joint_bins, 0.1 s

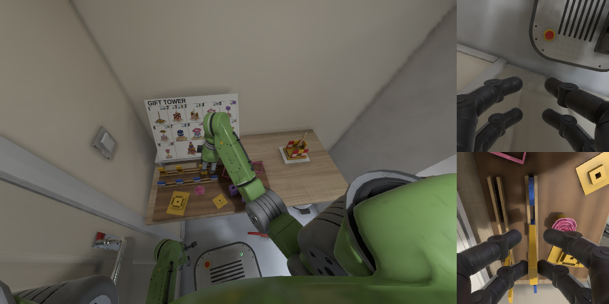R joints -18 -12 72 61 131 152 -32, 475 -9 1014, 2 24 -97, -99 13 1, 20, tips 18 -18 146, 18 18 146, -18 10 147, -18 -11 147. L joints -4 -49 27 92 23 -82 39, 196 191 678, 0 0 -100, -98 -20 0, 21, tips 18 18 146, 18 -18 147, -18 -18 147, -18 18 147. Torso joints 764. Base. Head -14 53. Camera 103 -17 1602, 58 -14 -80, -24 -97 0

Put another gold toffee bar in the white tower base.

131 129 129 126 128 128 124 42 128 128 128 128 128 128 128 128 128 128 128 128 128 128 128 128 128 128 128 42 128 128 128 128 128 128 128 128 128 128 128 128 128 128 128 128 128 128
